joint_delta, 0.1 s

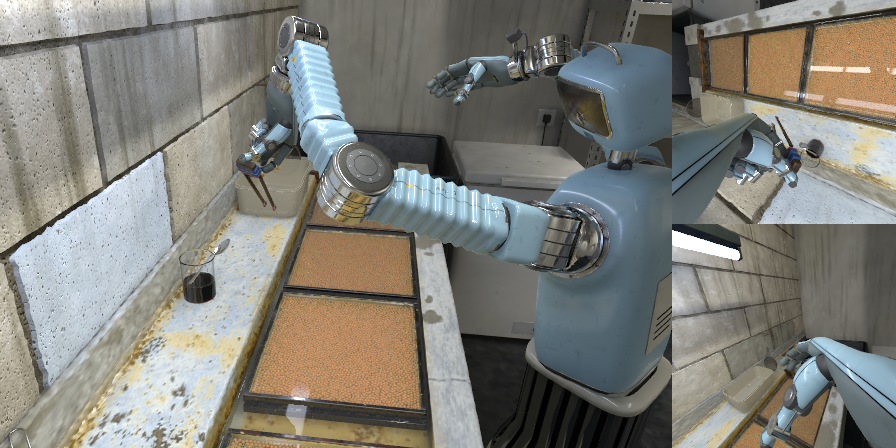R joints 104 73 -41 128 -111 91 -57, 505 -70 403, 33 67 -67, 91 -40 5, 108, tips 16 23 126, 25 155 127, 7 155 127, -11 156 122, -28 156 103. L joints 93 81 -43 78 79 -108 -68, 544 438 308, 14 84 -52, -38 53 76, 11, tips 17 -64 127, 17 -115 127, 7 -69 80, -9 -65 58, -22 -63 51. Torso joints 337. Camera -255 896 612, 69 -59 -42, -63 -77 4

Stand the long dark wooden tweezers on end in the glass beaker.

R500500500498501499498500 L585470385391441497363489t500478496i503529493m501501497r500500500l501501500
